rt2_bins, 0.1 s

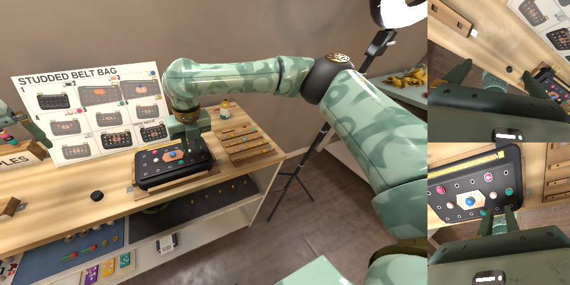R 507 -87 941, 0 0 -100, -1 -100 0, 25. L 562 309 1020, 0 0 -100, 35 -94 0, 110. Base. Camera 183 -30 1282, 67 -27 -70, -37 -93 0

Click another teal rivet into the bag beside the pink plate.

0 133 111 128 128 128 128 196 128 128 128 128 128 128 0 128 128 128
